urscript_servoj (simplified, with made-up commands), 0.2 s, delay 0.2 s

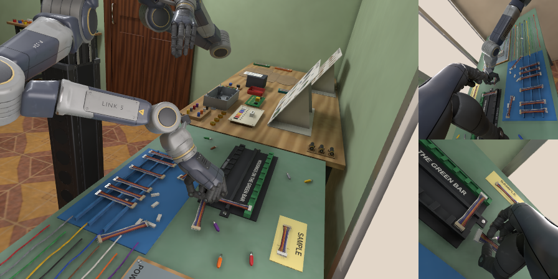R joints 70 70 -111 104 37 -46 48, 483 -248 35, 2 0 -100, 99 14 2, 3, tips 17 33 107, 18 58 108, 7 45 64, -10 43 57, -22 41 52. L joints 47 75 -42 144 96 -83 27, 249 40 319, 10 -24 -97, -37 89 -26, 96, tips 15 12 123, 21 -106 124, 4 -106 125, -13 -107 122, -28 -104 102. Torso joints 581. Base. Camera 633 -815 490, -24 87 -44, 94 33 12
right: servoj([1.2269, 1.2303, -1.9453, 1.8223, 0.6451, -0.7960, 0.8292])
right: rq_move(247)
right: set_thumb([0.017, 0.033, 0.107])
right: set_index([0.018, 0.058, 0.108])
right: set_middle([0.007, 0.045, 0.064])
right: set_ring([-0.010, 0.043, 0.057])
right: set_little([-0.022, 0.041, 0.052])
left: servoj([0.8124, 1.3141, -0.7402, 2.5111, 1.6732, -1.4566, 0.4739])
left: rq_move(0)
left: set_thumb([0.015, 0.012, 0.123])
left: set_index([0.021, -0.106, 0.124])
left: set_middle([0.004, -0.106, 0.125])
left: set_ring([-0.013, -0.107, 0.122])
left: set_little([-0.028, -0.104, 0.102])
set_torso([0.581])
set_base([0.000, 0.000, 0.0000])

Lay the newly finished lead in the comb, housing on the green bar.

right: servoj([1.0174, 1.1838, -1.7535, 1.8624, 0.5198, -1.2687, 1.2641])
right: rq_move(255)
right: set_thumb([0.018, 0.038, 0.104])
right: set_index([0.019, 0.054, 0.105])
right: set_middle([0.007, 0.045, 0.063])
right: set_ring([-0.010, 0.042, 0.057])
right: set_little([-0.021, 0.041, 0.051])
left: servoj([0.8123, 1.3157, -0.7377, 2.5083, 1.6762, -1.4573, 0.4728])
set_torso([0.580])
set_base([0.000, 0.000, 0.0003])
